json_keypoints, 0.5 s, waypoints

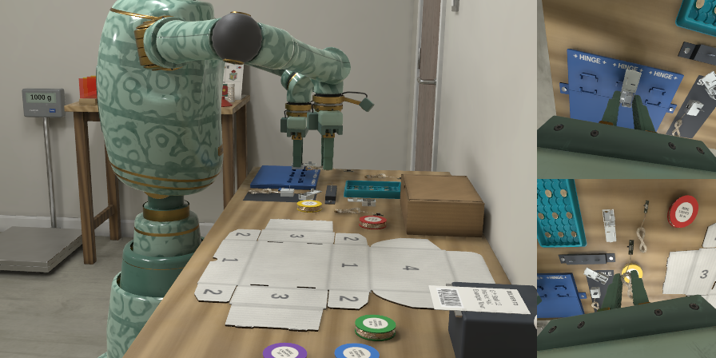R 445 -240 923, 0 0 -100, 21 -98 0, 17. L 357 8 871, -1 -1 -100, -1 -100 1, 22. Base. Camera 517 -1731 1252, -13 96 -24, 99 13 0
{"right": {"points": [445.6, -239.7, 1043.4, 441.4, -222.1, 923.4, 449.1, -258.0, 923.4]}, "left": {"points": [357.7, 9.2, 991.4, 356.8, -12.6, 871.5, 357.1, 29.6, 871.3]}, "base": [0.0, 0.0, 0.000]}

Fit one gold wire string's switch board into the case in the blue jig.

{"right": {"points": [445.7, -240.2, 1043.1, 443.3, -230.5, 923.1, 447.3, -250.1, 923.1]}, "left": {"points": [357.1, 13.1, 986.9, 356.4, -4.9, 867.0, 356.5, 29.3, 866.8]}, "base": [0.0, 0.1, 0.000]}
